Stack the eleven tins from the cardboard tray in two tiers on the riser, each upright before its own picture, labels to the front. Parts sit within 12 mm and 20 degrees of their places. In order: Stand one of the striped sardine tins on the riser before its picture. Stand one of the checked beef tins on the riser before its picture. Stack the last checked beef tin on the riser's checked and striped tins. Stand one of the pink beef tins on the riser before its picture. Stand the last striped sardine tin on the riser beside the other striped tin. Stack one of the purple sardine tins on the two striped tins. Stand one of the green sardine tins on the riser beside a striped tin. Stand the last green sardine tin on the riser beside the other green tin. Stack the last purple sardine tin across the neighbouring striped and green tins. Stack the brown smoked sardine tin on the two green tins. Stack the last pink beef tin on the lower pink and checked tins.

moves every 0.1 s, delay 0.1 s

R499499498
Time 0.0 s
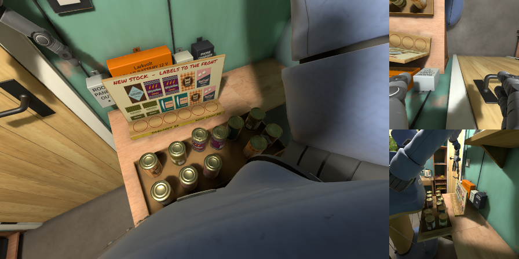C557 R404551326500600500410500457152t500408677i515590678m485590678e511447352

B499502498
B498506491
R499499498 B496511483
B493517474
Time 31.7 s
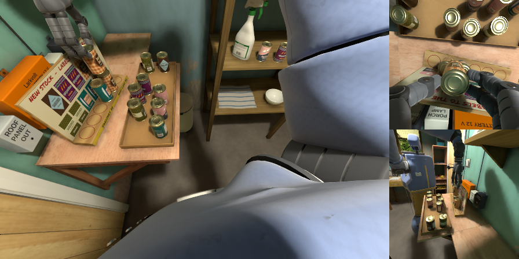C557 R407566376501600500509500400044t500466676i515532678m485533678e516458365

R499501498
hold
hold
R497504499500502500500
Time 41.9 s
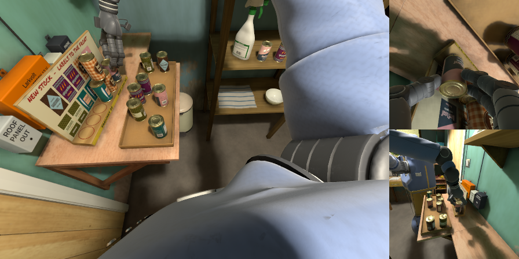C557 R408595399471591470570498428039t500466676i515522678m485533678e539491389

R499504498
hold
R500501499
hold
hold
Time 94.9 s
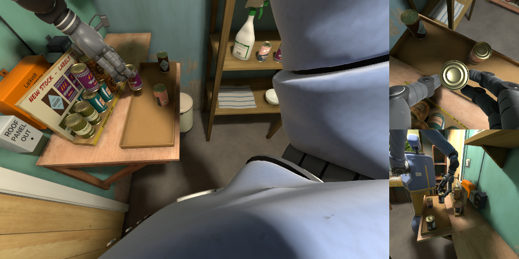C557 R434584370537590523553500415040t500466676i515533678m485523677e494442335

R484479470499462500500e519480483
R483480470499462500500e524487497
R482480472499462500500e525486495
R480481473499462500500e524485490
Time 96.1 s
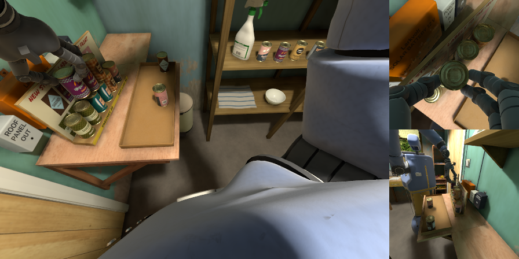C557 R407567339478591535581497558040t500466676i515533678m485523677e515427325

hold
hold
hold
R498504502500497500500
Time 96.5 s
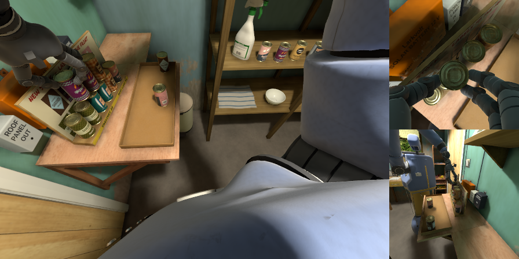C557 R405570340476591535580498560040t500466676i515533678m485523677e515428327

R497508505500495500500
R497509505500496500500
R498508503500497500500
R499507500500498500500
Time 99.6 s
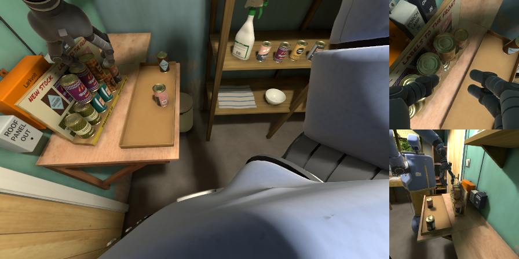C557 R421567360483591538591500542054t500461677i515538678m485537678e528431337

R523509534501517500500
R523511536501518500500
R522512537501518500500
R521513537501517499500e501522528
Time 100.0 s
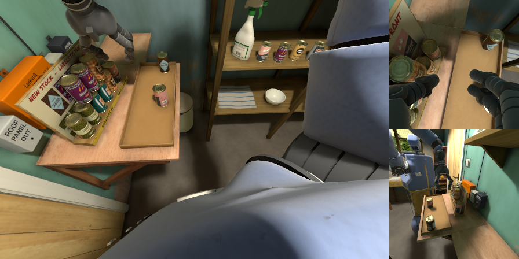C557 R432572377493591541599500516054t500461677i515538678m485537678e531435344

R521513537501517499500e502524530
R521514536501517499500
R521513536502517500500e501523525
R520512536502517500500e504530531
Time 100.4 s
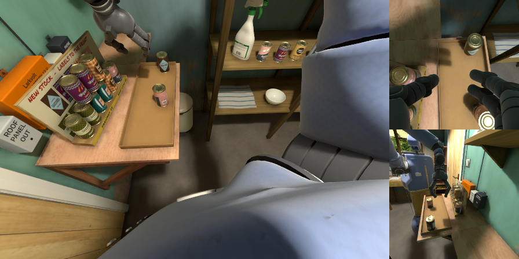C557 R442579394505591542599500490054t500461677i515538678m485537678e532443354

R520514537501517499500
R520514537501517499500
R518513534501516500500
R517512530501514500500
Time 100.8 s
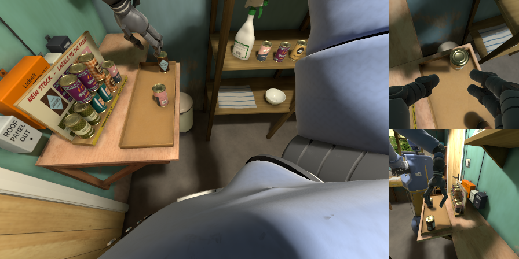C557 R451585411515590540593500464054t500461677i515538678m485537678e533454364

R514512525501512499500
R510511517501509499500
R505507509501505500500
R501502503
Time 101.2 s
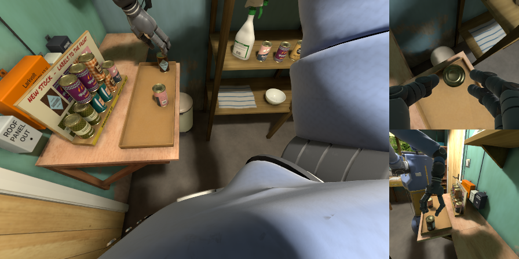C557 R457591421522590537586499449054t500461677i515538678m485537678e532460369

R500499499
hold
hold
R500506498
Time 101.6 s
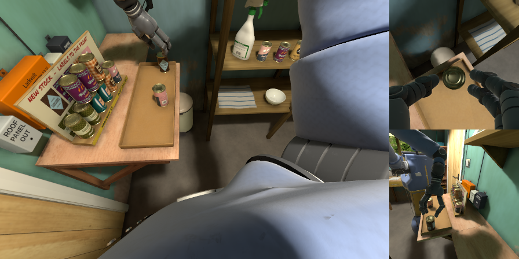C557 R457591421522590537586500449054t500461677i515538678m485537678e532461370

R500513497501500500500e494507504
R500515498
R500513498
R500512498
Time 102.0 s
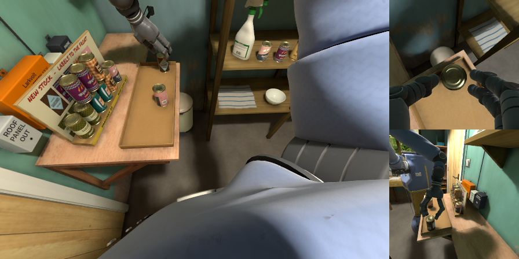C557 R458597421522590538586500449054t500461677i515538678m485537678e531462371

R499511499
R499506499
hold
hold
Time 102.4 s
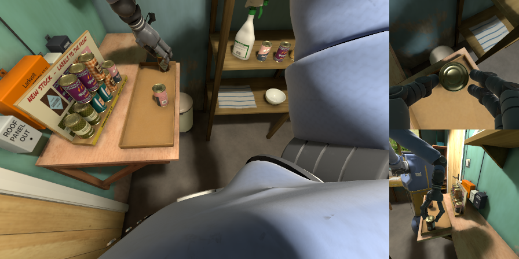C557 R458601421522590538586500449054t500461677i515538678m485537678e530465373

hold
hold
Rt500505500i500495500m500495500
hold
Rt500505500i500495500m500495500
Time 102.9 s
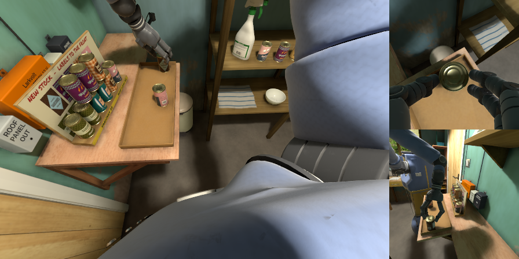C557 R458601421522590538586500449050t500463677i515536678m485535678e530465373

Rt500500499i500500499m500495500
Rt500499500m500495500
Rm500495500
Rm500495500
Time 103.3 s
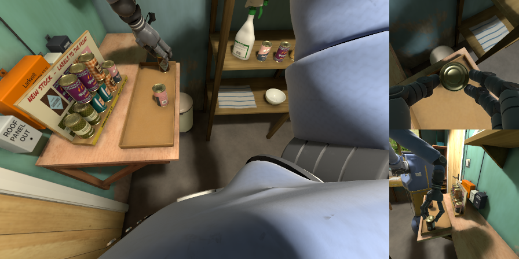C557 R458601421522590538586500449047t500463677i515536678m485529678e530465373

Ri500501501m500495500
Rt500504499i500499500m500498499
Rt500512497i500493499m500494498
Rt500519494i500487497m500489496
Rt500520494i500486497m500485495
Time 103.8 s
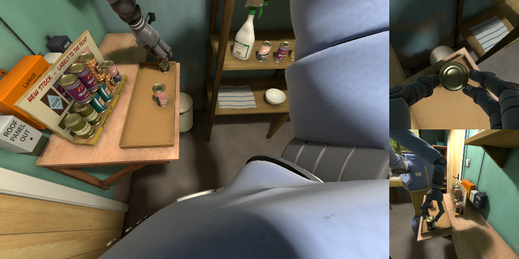C557 R458601421522590538586500449044t500464677i515535678m485527678e530465373

Ri500485496m500484495
hold
hold
R499489499
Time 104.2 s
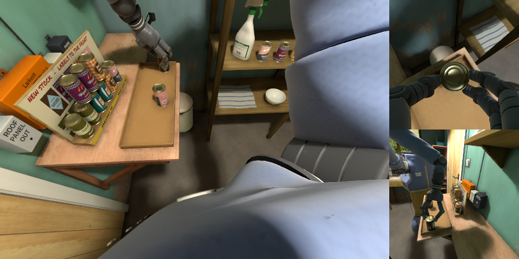C557 R458601421522590538586500449041t500466676i515534677m485526678e530465373

R498480497500499499500
R495477487500496499500
R491478475500493500500
R487479464500489500500e503482487
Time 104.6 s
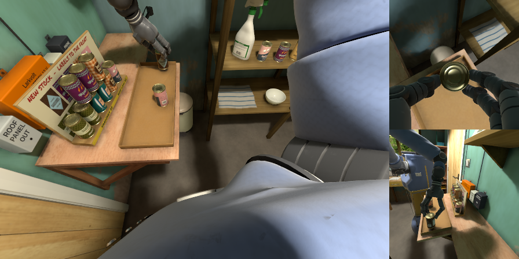C557 R457595419522590538587500451041t500466676i515534677m485526678e531462371

R484482456499486500500e501482486
R483483453499486500500e500484486
R483485453499486500500e500486487
R482485453499485500500e499487487
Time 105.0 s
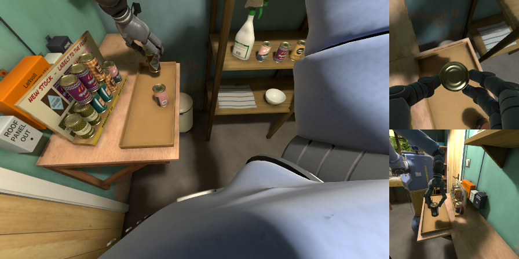C557 R450587401514590541595500469041t500466676i515534677m485526678e531453364

R482485453499485500500e499488487
R482485453499485499500e498489488
R482485454498485499500e497489488
R480486453498485500500e497488487
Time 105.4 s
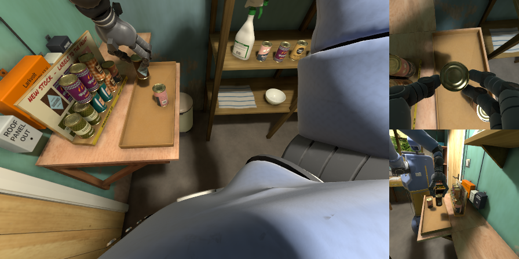C557 R443581381504590543600499492041t500466676i515534677m485526678e530446357

R480486453499485500500
R480486454499484500500
R479486454499484500500
R478485455499484500500e493490486
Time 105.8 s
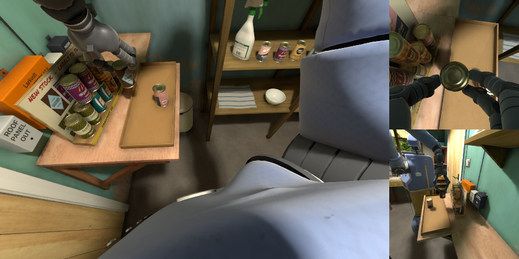C557 R434576361495591542599498516041t500466676i515534677m485526678e528441350

R476486456499484499500e492490486
R474486458499484500500e491493487
R472487461499484500500
R470487463500484500500
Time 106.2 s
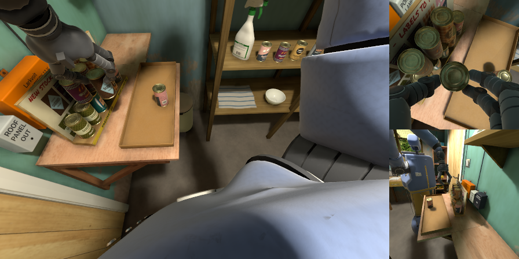C557 R424570342485591539592498539041t500466676i515534677m485526678e523436343

R468490466500484500500
R470495473500486501500e486502496
R473501480500488501500e486504499
R480506490500492501500e487507504
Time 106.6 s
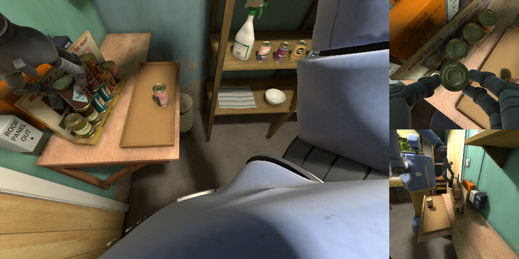C557 R410566327477591535580497560041t500466676i515534677m485526678e516434338

R487510497500496500500e489508507
R494507499e494506506
Re500502504
R500498499500500501500
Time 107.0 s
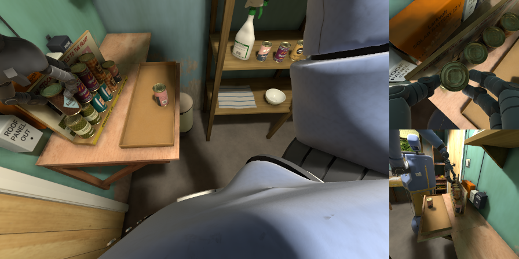C557 R404570325474591533575497566041t500466676i515534677m485526678e511437339

hold
R500500499
R498504501
R496507503
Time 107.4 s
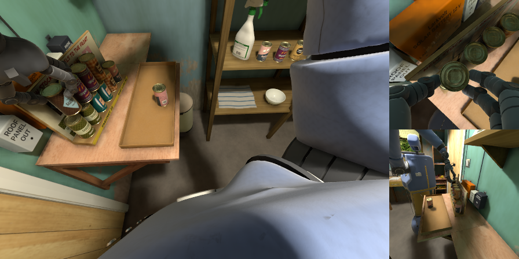C557 R404570325474591533575498566041t500466676i515534677m485526678e511437339

R496508503
R497508502
R498507500
R499505499
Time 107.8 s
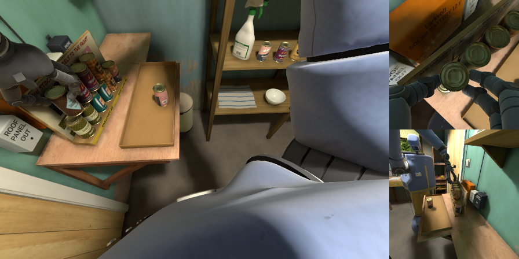C557 R403574327474591533575498566041t500466676i515534677m485526678e509439341

Re499501501
hold
hold
R500501499t500509498i500492498m500492498
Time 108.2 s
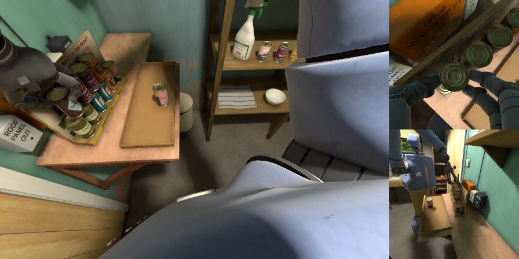C557 R402575327473591533575498566041t500466676i515534677m485526678e508440341

Rt500499500i500499500m500499500
Rt500499500i500501500m500501500
Rt500498500i500503500m500503500
Rt500497500i500504500m500504500
hold
Ri500501500m500505500
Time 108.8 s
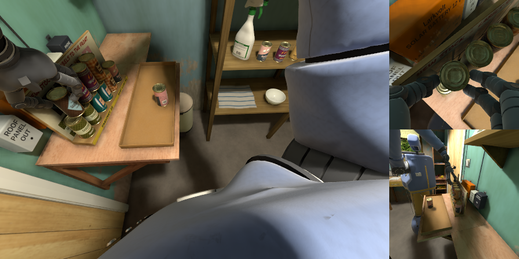C557 R403575327474591533575498566047t500463676i515537678m485528678e508440341

Rt500500501i500499500m500508500
hold
hold
R500490497
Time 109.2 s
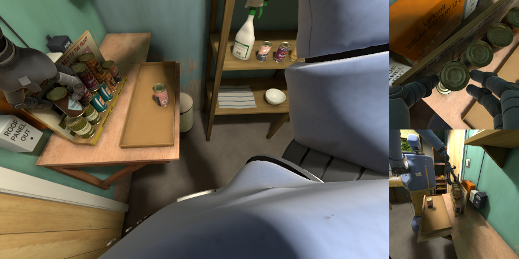C557 R403575327474591533575498566053t500461677i515538678m485536678e508440341

R502481496
R507475496500504500500
R513474499500509501500t500499499e515486489
R521484508501520501500e508488487
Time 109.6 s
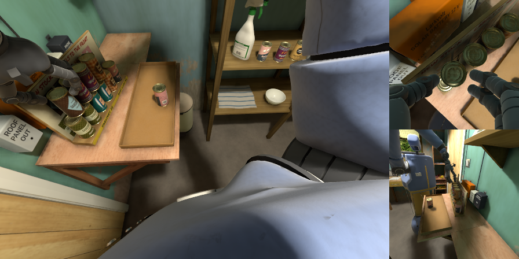C557 R404570326474591533576498565053t500462677i515537678m485537678e512437339

R530496516501531501500t500499500e498493489
R533506521501536501500e491498492
R534510523502538500500e486501494
R534513523503539499500e482505497
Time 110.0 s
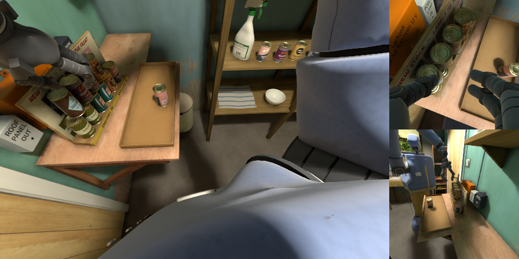C557 R417566333488590542596500528054t500461677i515537678m485537678e513433335

R534515524503539499500e481506497
R534517524503539499500e480500488
R534517524504538498500e480503493
R534518525504539497500e480509501
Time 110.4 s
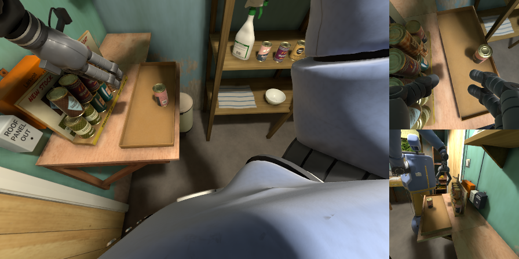C557 R433573344514589544595500469054t500461677i515537678m485537678e507434332

R533520526503538497500e481510503
R533521526503538497500e484514512
R531520524503535497500e490522526
R527519520502530497500e495524529
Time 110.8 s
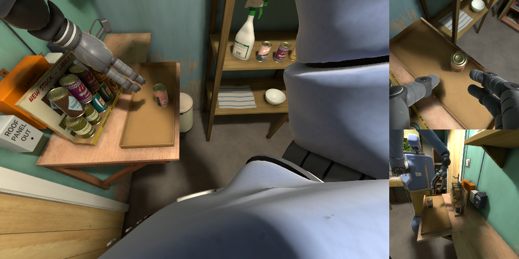C557 R449582356541586532561500421054t500461677i515537678m485537678e500438335

R523517516501524497500
R515513511501516497500
R509510506501511498500
R504506502
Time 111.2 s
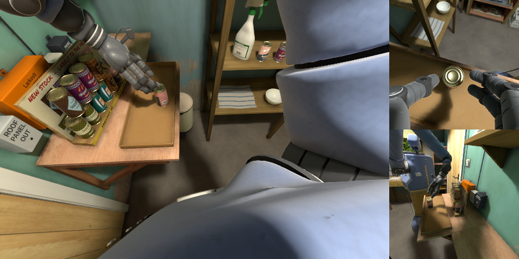C557 R459589363552584516530500405054t500461677i515537678m485537678e500447345

hold
hold
R499498498500500500500
hold
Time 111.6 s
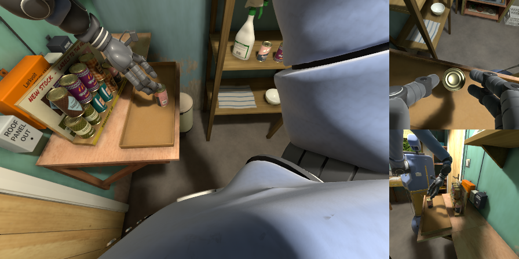C557 R460591365554583513523500403054t500461677i515537678m485537678e500449348

R499500499
R500507498
R500514498
R500516498
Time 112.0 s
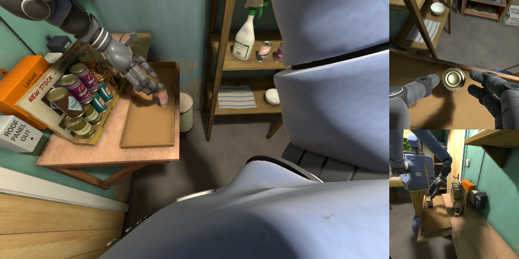C557 R460592365554583513523500403054t500461677i515537678m485537678e500450349

R500515498
R500514499
R500513499e493509505
R500507498
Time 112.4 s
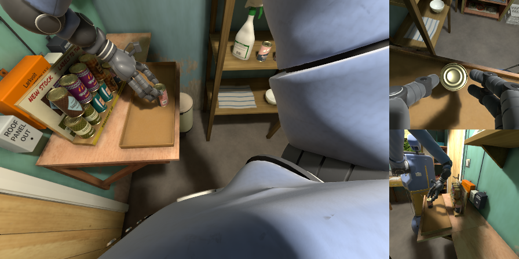C557 R461600364554583513523500403054t500461677i515537678m485537678e497454352

R499501498
hold
hold
Rt500504500i500497501m500496501
Rt500505500i500496501
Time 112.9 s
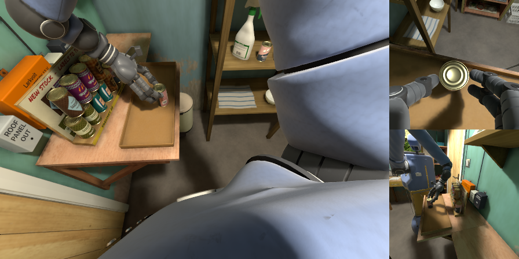C557 R460602364554583513523500403054t500461677i515537678m485537678e496455353

Rt500505500i500496500m500495500
Rt500500499i500499500m500494500
Rt500499500m500494500
Rm500494500
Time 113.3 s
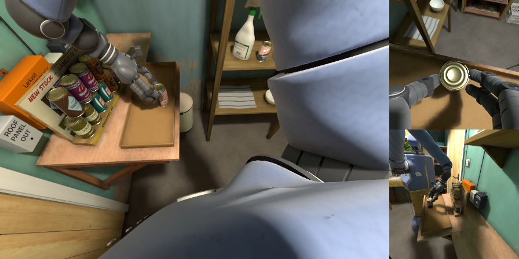C557 R460602364554583513523500403047t500464677i515535678m485532678e496455353

Rm500494500
R500499499m500494500
Rt500504499i500497499m500497499
Rt500512497i500491498m500493497
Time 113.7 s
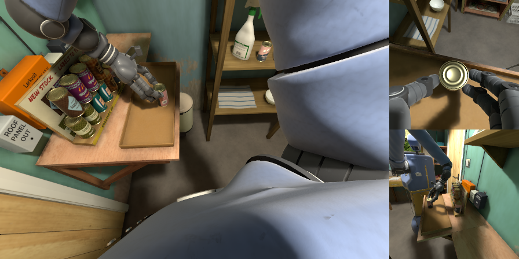C557 R461602364554583513523500403046t500462677i515535678m485526679e496455353

Rt500519495i500486497m500488496
Rt500520494i500485496m500486495
Rt500520494i500484496m500486495
hold
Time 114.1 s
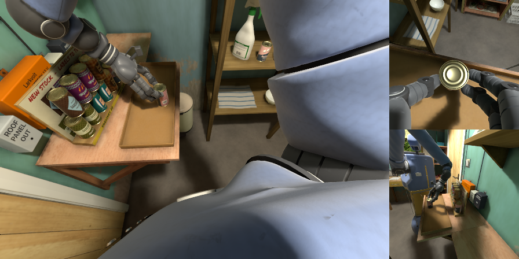C557 R461602364554583513523500403041t500465676i515533678m485524678e496455353

hold
R499489499
R498479499500503500500
R494474503500515500500e505494497
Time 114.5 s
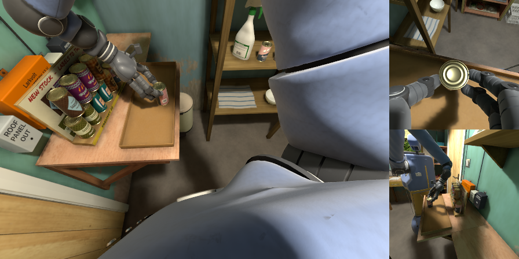C557 R461601364554583513523500403041t500466676i515533678m485524678e497454352

R488475508500528501500e500496495
R483479512499537501500e502504505
R481481513499541501500e509514519
R481484514499543502500e516513522
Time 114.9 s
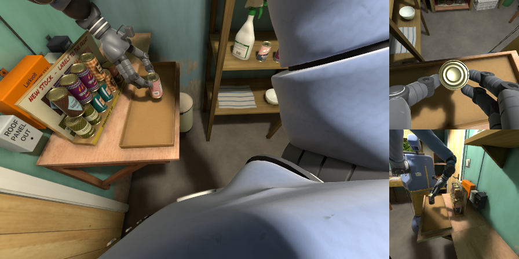C557 R455589368553584487477499403041t500466676i515533678m485524678e500452352

R482485513500542502500e526516528
R482483512500542501500e538525538
R481483514500543501500e549533545
R480484515500542501500e555538545
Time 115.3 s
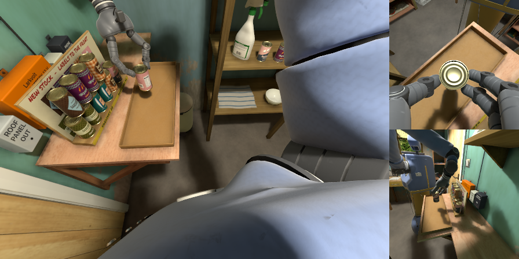C557 R446583373532585458422498437041t500466676i515533678m485524678e512460364

R480485514500541501500e558542542
R479485513500540501500e557545537
R478484513500539500500e554546532
R477484514500539500500e548545527
